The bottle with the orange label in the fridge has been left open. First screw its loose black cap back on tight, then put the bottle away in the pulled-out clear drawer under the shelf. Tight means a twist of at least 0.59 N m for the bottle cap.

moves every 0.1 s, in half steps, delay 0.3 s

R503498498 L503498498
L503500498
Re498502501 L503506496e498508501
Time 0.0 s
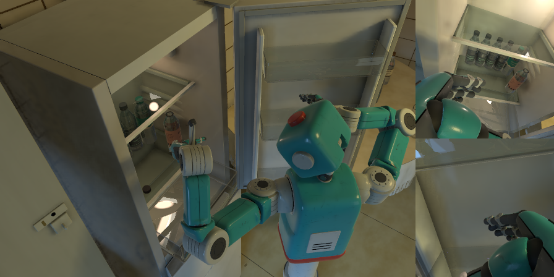C544 R560664451418544536533486593063t510492581i514569582m503570583r492570580l481569568e629673433 L478646398534543584592467479063t510508581i514431582m503430583r492430580l481431568e487673344

R503498496e497506499 L503514496e497516502
Re495510498 L503522498e497524504
Re493514499 L503526498e499530503
Re493516499 L503530496e499534503
Re492516498 L503536496e497538504
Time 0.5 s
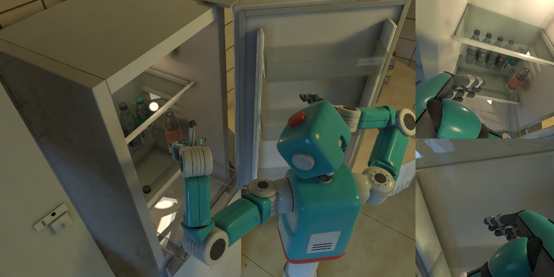C544 R560664451418545536533486593063t510492581i514569582m503570583r492570580l481569568e628673433 L478647398534543583592467480063t510508581i514431582m503430583r492430580l481431568e487675344

Re490518499 L503538498e497540504
Re490520499 L503538498e499540503
Re489520497 L503538496e499540503
Re489518497 L504538495e499540503
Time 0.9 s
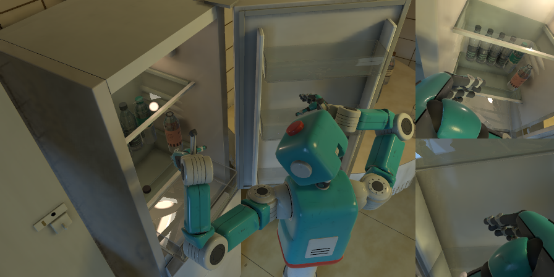C544 R560664451418545536533486593063t510492581i514569582m503570583r492570580l481569568e627676432 L478654398534543583592467479063t510508581i514431582m503430583r492430580l481431568e486682345

Re490518499 L505534497e498536501
Re490516499 L503530498e498532501
R503500498e492514498 L503524496e499526503
Re496510497 L503518496
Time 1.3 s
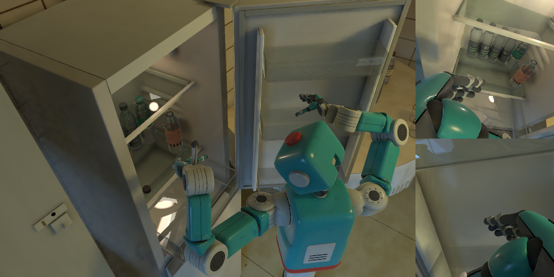C544 R560664451418545536533486593063t510492581i514569582m503570583r492570580l481569568e624681432 L478663398534543583592467479063t510508581i514431582m503430583r492430580l481431568e486691345

L503512498
hold
hold
hold
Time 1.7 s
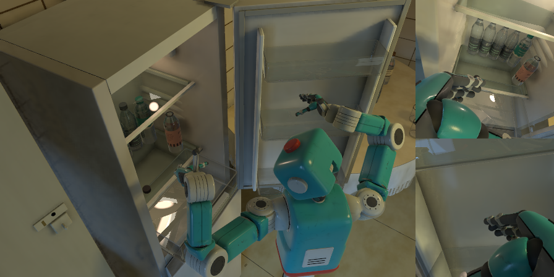C544 R560664451418545536533486593063t510492581i514569582m503570583r492570580l481569568e623683431 L478669398534543583592467480063t510508581i514431582m503430583r492430580l481431568e486696346

hold
L503498501500502504500
L501498506497504511500
L500496516496508521500e484498520
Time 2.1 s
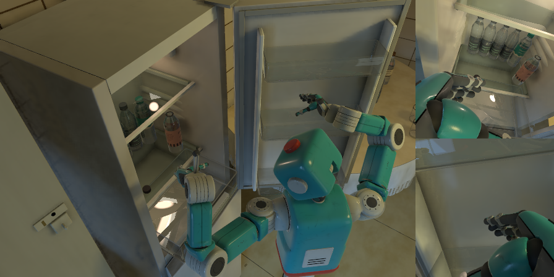C544 R560664451418545536533486593063t510492581i514569582m503570583r492570580l481569568e623683431 L478669398534543583592467480063t510508581i514431582m503430583r492430580l481431568e486697345

L500496528494514531500e473498534
L498496538494518538500e470498540
L496494546494522547500e466500549
L497494552494526554500e463502560
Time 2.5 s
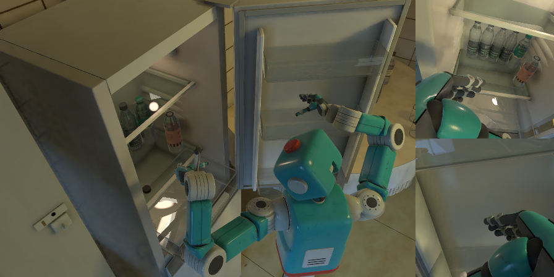C544 R560664451418545536533486593063t510492581i514569582m503570583r492570580l481569568e623683431 L478669400533548582594474477063t510508581i514431582m503430583r492430580l481431568e484697347

R504500495 L497494557496526558500e463508569
L495494560499526560500e464514580
L493496561504524560500e468524587
L490500560507522558500e474534593
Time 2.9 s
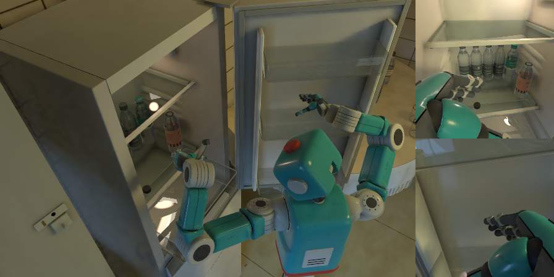C544 R559664451418545536533486593063t510492581i514569582m503570583r492570580l481569568e623683431 L476668410527562574593505462063t510508581i514431582m503430583r492430580l481431568e477697358

L485506559510516554500e482544595
L477512554511510549500e491552594
Re499504503 L470524549509504541500e502564590
L462538542507496533500e514574582
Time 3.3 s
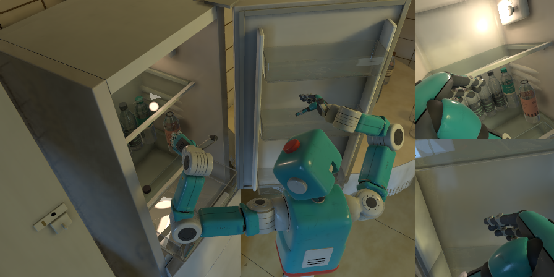C544 R560664451418545536533486593063t510492581i514569582m503570583r492570580l481569568e623683431 L474668423511569571574543448063t510508581i514431582m503430583r492430580l481431568e470701376

L454552533504488523500e526578579
L452568525497482515500e536580569
L451584516491478509500e545580555
L453598506485476502500e550578543
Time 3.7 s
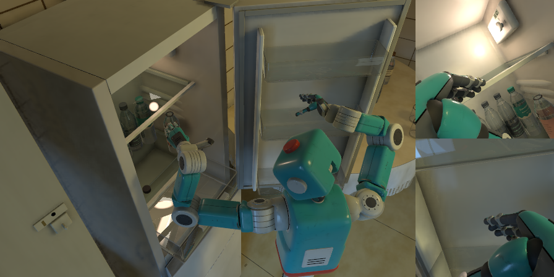C544 R560664451418545536533486593063t510492581i514569582m503570583r492570580l481569568e622684431 L466673435492565576555566449063t510508581i514431582m503430583r492430580l481431568e471714394

L460608497477476497500e553572532
L468610493474476494500e555564524
L478606485472478491500e553556516
L487598480471484489500e547546510
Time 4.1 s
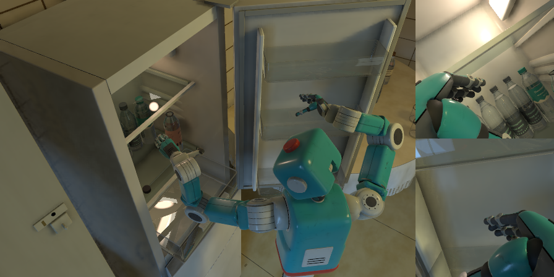C544 R560664451418545536533486593063t510492581i514569582m503570583r492570580l481569568e623683431 L456688439478566572556569454063t510508581i514431582m503430583r492430580l481431568e480731407

L494586478474488490500e541536507
L500568479477490492500e534528504
L502548483484492495500e523520501
L503526489491496496500e514510501
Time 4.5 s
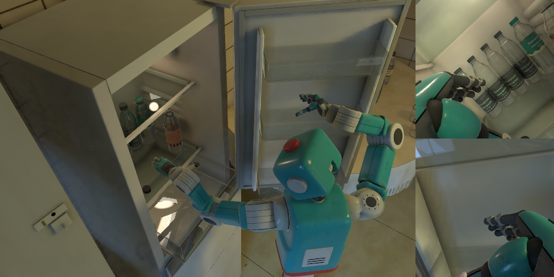C544 R560664451418545536533486593063t510492581i514569582m503570583r492570580l481569568e622683431 L449714436472581551569554451063t510508581i514431582m503430583r492430580l481431568e490743410

hold
hold
hold
hold
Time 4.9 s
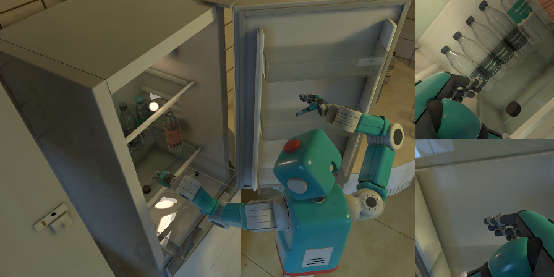C544 R560664451418545536533486593063t510492581i514569582m503570583r492570580l481569568e622683431 L449726433474588539574544449063t510508581i514431582m503430583r492430580l481431568e496748411

hold
L504496495
hold
hold
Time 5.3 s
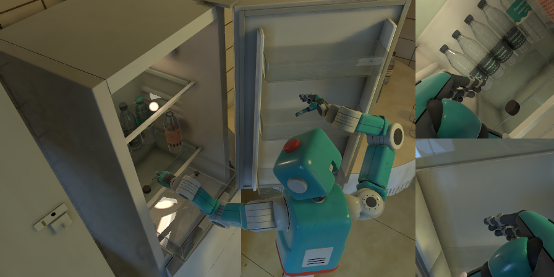C544 R560664451418545536533486593063t510492581i514569582m503570583r492570580l481569568e622683431 L449726433474588539574544449063t510508581i514431582m503430583r492430580l481431568e496748411

hold
R503502494501496502500 L495506503497498499500
R501506490499490503500 L484514509494494497500
R500514484496480505500 L467528519486490492500
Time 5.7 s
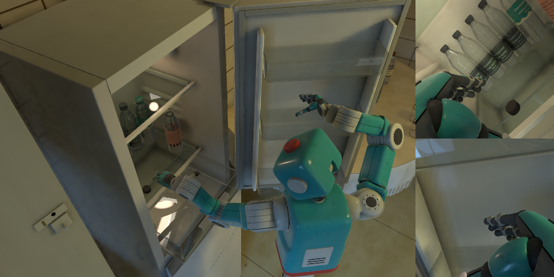C544 R560664451418545536533486593063t510492581i514569582m503570583r492570580l481569568e622683431 L449726432474588539574544449063t510508581i514431582m503430583r492430580l481431568e496748411

R499520478497472506500 L453538526482486489500
R499522473496466509500 L446542530481484486500
R498524471495464507500 L442538532479484482500
R498526471495464507500 L446528530478486480500
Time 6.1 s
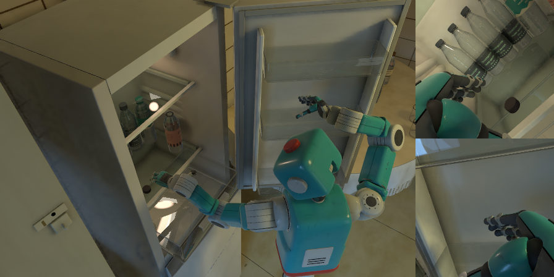C544 R559666449415543529526487596063t510492581i514569582m503570583r492570580l481569568e624686432 L445729435476591533577539450063t510508581i514431582m503430583r492430580l481431568e495747411

R498524471495464507500 L453518526478488480500
R495524471495464507500 L457508522479492479500
R495524471496464509500 L464504518480494481500
R496526472496464509500 L476502511485496485500
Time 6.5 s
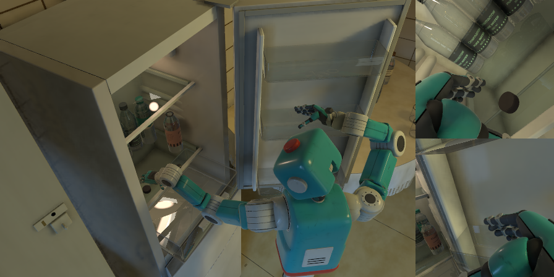C544 R558671443408539505502492600063t510492581i514569582m503570583r492570580l481569568e628694433 L433737442485598516587521454063t510508581i514431582m503430583r492430580l481431568e490741412

R496526472495466507500 L488502507491496491500
R490530474493466508500 L497500502
R482538476491468512500
R467552482487472514500
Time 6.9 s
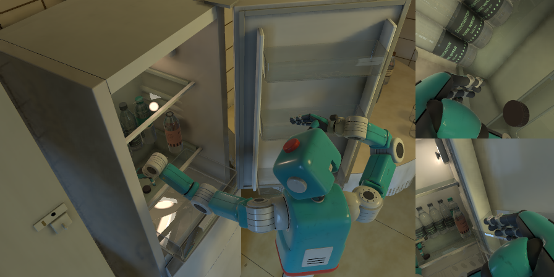C544 R556676437408533479476494597063t510492581i514569582m503570583r492570580l481569568e631703433 L424739446498600501590502457063t510508581i514431582m503430583r492430580l481431568e483728414

R451566486484476516500
R438576487480478518500
R433580487477478520500
R436578488479480519500
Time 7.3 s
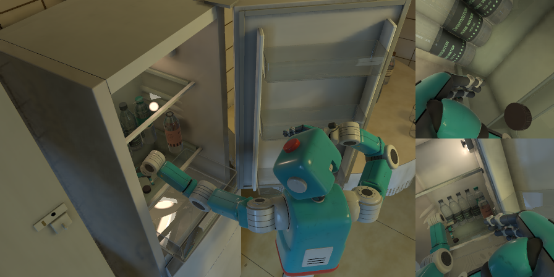C544 R552684432413523456454498589063t510492581i514569582m503570583r492570580l481569568e629714435 L424739446499600499591500458063t510508581i514431582m503430583r492430580l481431568e482726414

R443572488480482518500
R457554489485486513500
R474534494491492508500
R488516495
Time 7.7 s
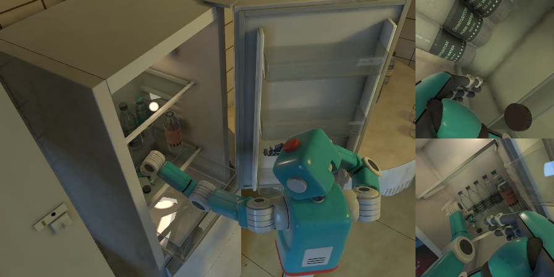C544 R538701430420503440440504580063t510492581i514569582m503570583r492570580l481569568e619732435 L423739446500600500591500458063t510508581i514431582m503430583r492430580l481431568e482726414

R498506497
R503500498500500500500
hold
hold
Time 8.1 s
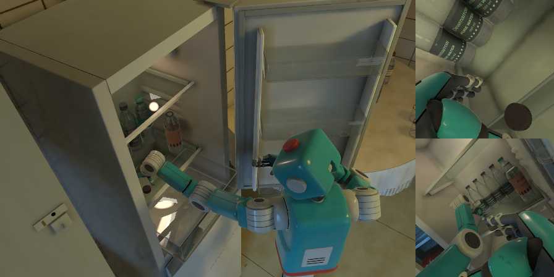C544 R531709429424492435435506575063t510492581i514569582m503570583r492570580l481569568e614740432 L423739446500600500591500458063t510508581i514431582m503430583r492430580l481431568e482726414

hold
hold
R503498494 L504500495
R505496493
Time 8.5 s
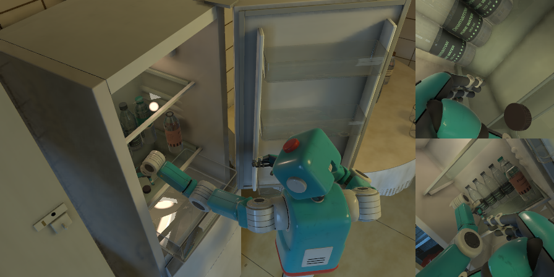C544 R531709429424492435434506575063t510492581i514569582m503570583r492570580l481569568e614740432 L424739446500600500591500458063t510508581i514431582m503430583r492430580l481431568e482726414

hold
hold
hold
hold
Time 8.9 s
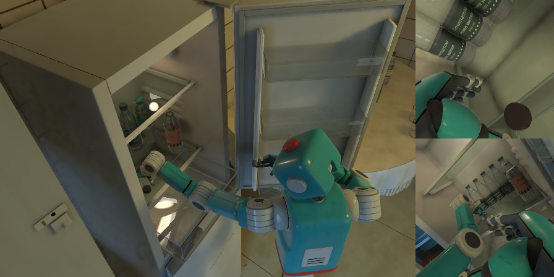C544 R531709429424492435434506575063t510492581i514569582m503570583r492570580l481569568e614740432 L423740446499600500591500458063t510508581i514431582m503430583r492430580l481431568e482726414

R497496490500494504500e494494506
R485492481498486513500e486488512
R468488476495480519500e474482519
R456488479491480525500e461476524
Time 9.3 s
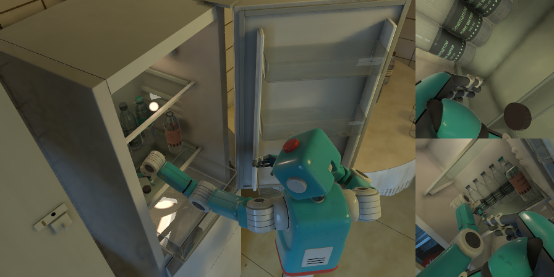C544 R531709429424492435435506575063t510492581i514569582m503570583r492570580l481569568e614740432 L424740446500600500591500458063t510508581i514431582m503430583r492430580l481431568e482726414

R444492490488490527500e455470525
R433506512487508521500e447462528
R427528537490528510500e446458523
R430552555499548498500e446458519
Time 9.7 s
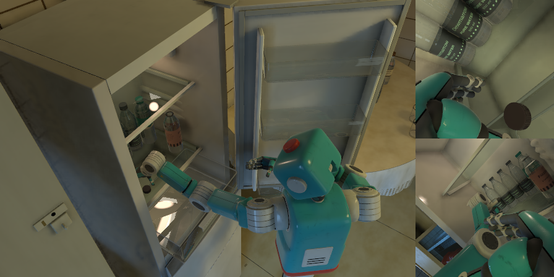C544 R526707425433483427426500567063t510492581i514569582m503570583r492570580l481569568e609737436 L424740446499600500591500458063t510508581i514431582m503430583r492430580l481431568e482726414

R438574578508566482500e451458514
R459578587517568472500
R480566580521560472500
R498548561519546476500 L507498496
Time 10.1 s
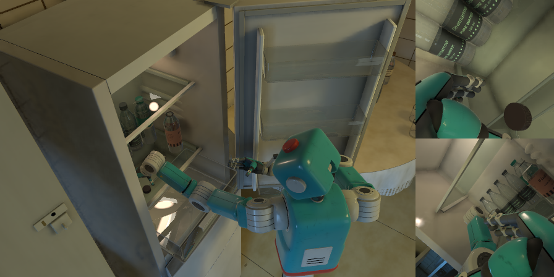C544 R509712433426470440438497578063t510492581i514569582m503570583r492570580l481569568e599728441 L423740446500600500591500458063t510508581i514431582m503430583r492430580l481431568e482726414

R503526535512528484500
R504508511
R503500498502502499500
hold
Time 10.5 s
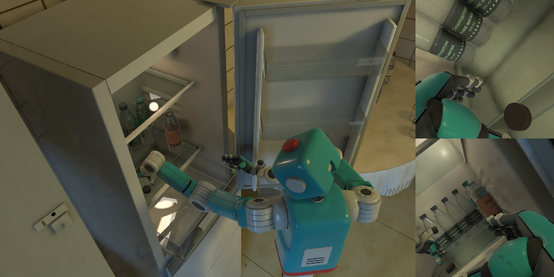C544 R502727450404493475475493597063t510492581i514569582m503570583r492570580l481569568e592721442 L424740446500600500591500458063t510508581i514431582m503430583r492430580l481431568e482727414

R503498496
hold
Lr500502500
Li501500500r500516500l501507503
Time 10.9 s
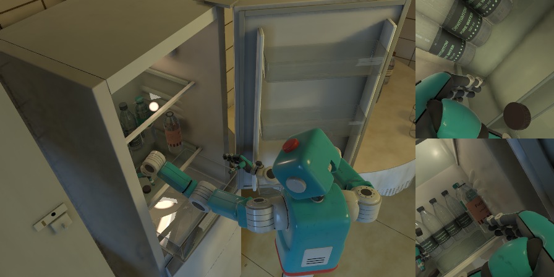C544 R502729452402496480480492598063t510492581i514569582m503570583r492570580l481569568e591721442 L424740446500600500591500458063t510508581i514431582m503430583r492430580l481431568e482727414

Lm501500500r501536489l503526503
Li502500500r501538473l505540489
Li501500500m501500500r501524465l503533471
Ll503515471
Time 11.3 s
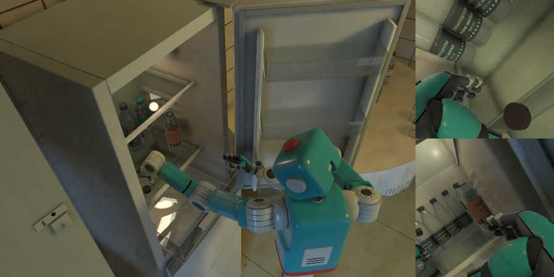C544 R502729452402496479480492598063t510492581i514569582m503570583r492570580l481569568e591721442 L424740446500600500591500458063t510508581i514431582m503430583r492435581l482433569e482727414

Ll500502483
hold
Ll500499498
Rr500498500 Ll500500499
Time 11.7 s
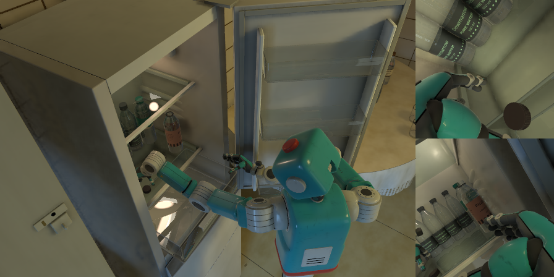C544 R502729452402496479480492598063t510492581i514569582m503570583r492570580l481569568e591721442 L424740446500600500591500458063t510508581i516431582m504430583r493473546l486475546e482727414

Ri501500500r500484500l501493503
Rm501500500r501464489l503474503
Ri501500500r501462472l504460489
Ri501500500m501500500r501476468l503467472
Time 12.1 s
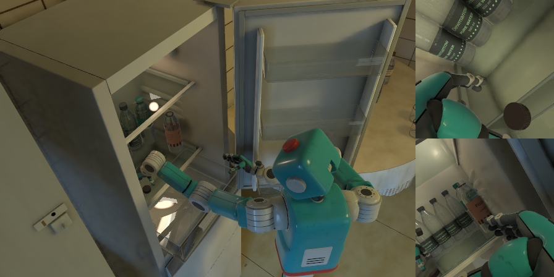C544 R502729452402496479480492598063t510492581i514569582m503570583r492570580l481569568e591721442 L424740446500600500591500458063t510508581i516431582m504430583r493473544l486474540e482727414

Rr501492478l501484472
Rr500499490
Rr500500495l501500495
Rr500500498 L504502495t500493501i500506501m500507500
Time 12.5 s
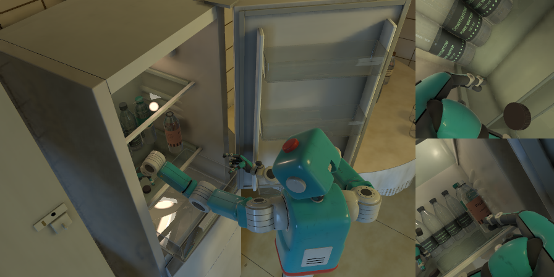C544 R502729452402496479480492598063t510492581i515569582m504570583r493528555l485528557e591721442 L424740446500600500591500458063t510508581i516431582m504430583r493473544l486475540e482727414

Rr500500499l501500499 L503518494i500507501m500511500
Rr500500499 L505534493t500494500m500505500
Rl500500499 L505544493502500499500t500496500i500503500m500504500
L505544493t500496500i500503500
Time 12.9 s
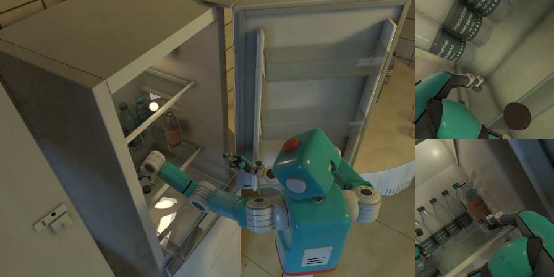C544 R502729452402496479480492598063t510492581i516569582m504570583r493527545l486525541e591721442 L424740446500600500591500458063t510507581i516431582m504431583r493473544l486475540e482727414

L505532493t500499500i500499500m500501500
L504516495t500493500i500501500m500503500r500500499l500500499
Lt500499500i500500499m501500500
L505502497t500494500i500503500m500504500
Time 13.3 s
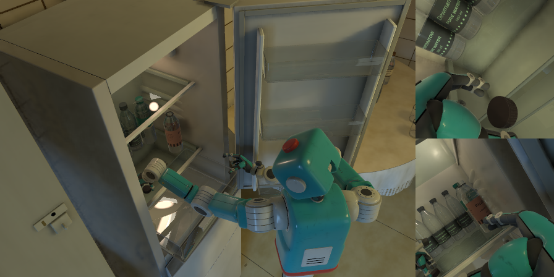C544 R502729452402496479480492598063t510492581i516569582m504570583r493526544l486525540e591721442 L424749445500600500591500458049t510499582i516439583m504440583r493473544l486475540e484732413

Lt500502500m500501500l501500500
Lt500496500i500505500m500505500
Lt500496500i500504500m500505501r500500501
Li500504500
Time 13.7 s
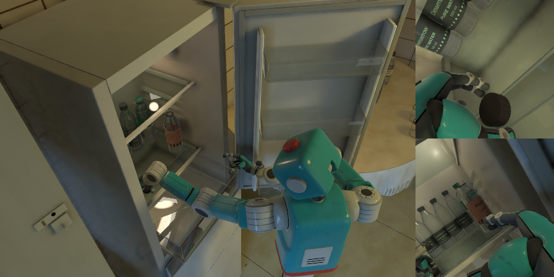C544 R502728452402496479480492598063t510492581i516569582m504570583r493526544l486525540e591721442 L424751445500600501591501458045t510495582i516440583m504440582r493473543l485475539e484733412

Lt500496500i500505500m500505500
Lt500496500
Lt500496500i500505500m500505500
Li500505500m500505500
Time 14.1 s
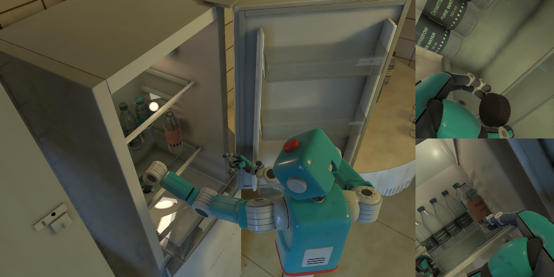C544 R502729452402496479480492598063t510492581i516569582m504570583r493526544l486525540e591721442 L424751445499600501591501458039t510493582i516444583m504443583r493474544l486474539e484733412

Lt500496500m500505500
Lt500496500i500505500m500505500
Lt500495500i500505500m500504500
Lt500500499i500506500m501500500
